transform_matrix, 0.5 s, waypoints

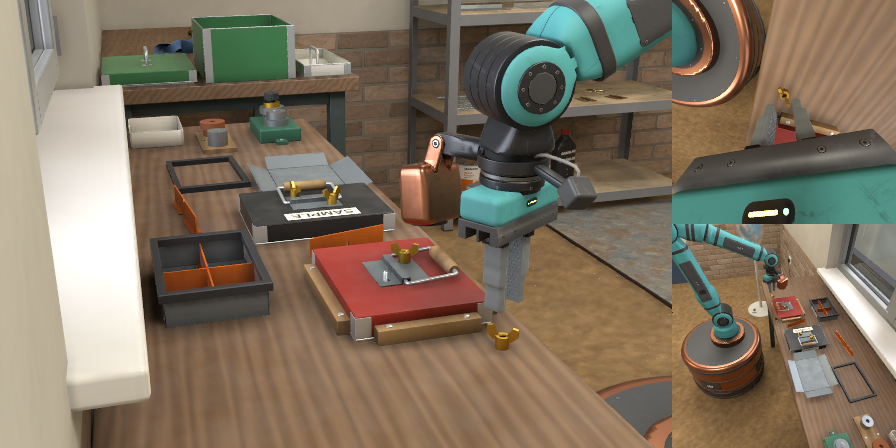R 408 -113 62, 0 0 -100, 98 19 0, 24. Camera 990 430 421, -53 -78 -34, -82 57 -1
matrix: -0.192 0.981 0.001 0.408 0.981 0.192 -0.003 -0.113 -0.003 0.000 -1.000 0.062; gripper: 0.024

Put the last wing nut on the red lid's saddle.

matrix: -0.426 0.905 0.000 0.409 0.905 0.426 0.001 -0.111 0.001 0.000 -1.000 0.048
